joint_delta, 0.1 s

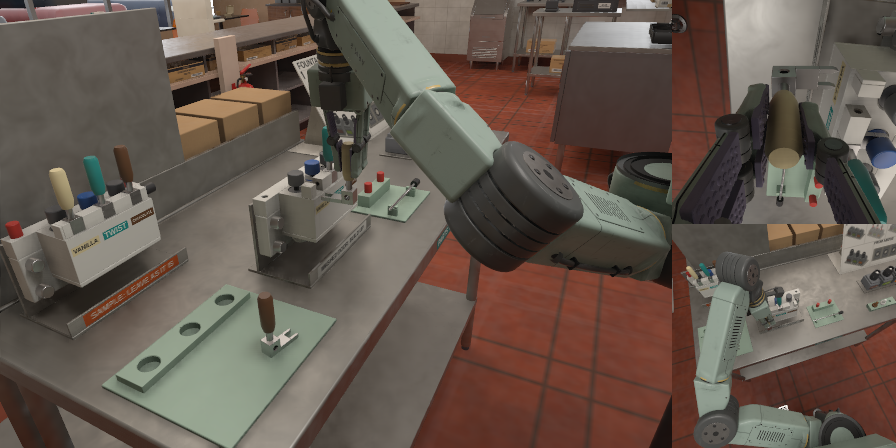R joints -74 111 59 91 58 113 45, 638 148 218, 3 -14 -99, 98 21 0, 20. Torso joints 618. Base. Camera 236 731 481, 53 -71 -47, -81 -58 -3

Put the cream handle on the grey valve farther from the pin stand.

R527499504491503503528488 B500500500
